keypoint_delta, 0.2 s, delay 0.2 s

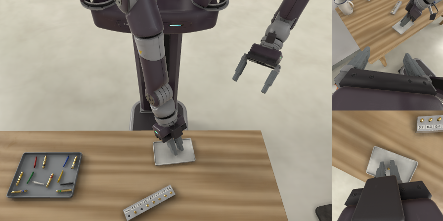R 45 692 344, 27 90 -35, -80 0 -60, 17. L 287 544 514, -43 65 -63, -72 17 67, 94. Camera 720, 1 81 59, 100 -1 0

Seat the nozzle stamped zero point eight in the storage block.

R500500500487500490514500510 L500500500500500500500500500
